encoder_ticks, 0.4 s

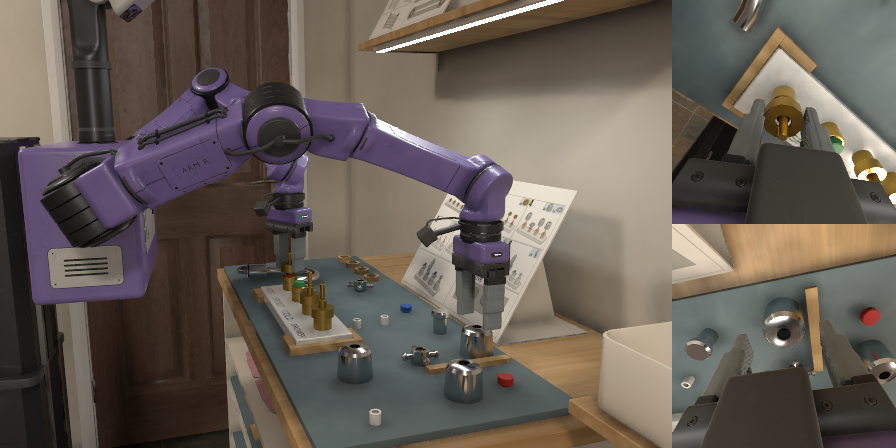R joints 119 15 20 55 -4 -81 26, 651 -289 82, 0 -1 -100, 7 -100 1, 72. L joints 137 26 47 120 -39 -69 121, 403 94 90, 0 0 -100, 56 -83 0, 40. Torso joints 722. Base. Camera 226 -1140 395, 22 96 -17, 98 -22 -1
3400,2223,2273,2670,2004,1128,2344,72,3606,2348,2582,3411,1604,1265,3423,40,722,0,0,2048

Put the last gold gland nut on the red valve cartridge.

3401,2223,2273,2671,2004,1128,2344,72,3572,2352,2585,3413,1563,1276,3399,30,722,0,0,2048
